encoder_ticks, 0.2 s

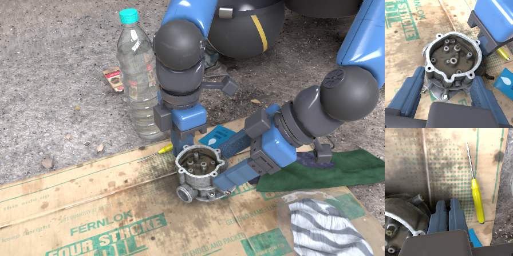R joints -11 27 46 -5 -73 47, 561 -143 25, 1 -9 -100, -58 -82 7, 7. L joints -12 30 30 61 -50 -98, 594 -41 56, 23 -73 -64, -95 -31 0, 66. Torso joints 20. Camera 1003 143 491, -68 -40 -62, -44 89 -9
1924,2353,2569,1988,1214,2588,7,1917,2390,2393,2738,1481,935,66,20

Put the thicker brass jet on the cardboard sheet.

1925,2349,2574,1989,1219,2588,22,1917,2391,2391,2738,1484,937,57,20
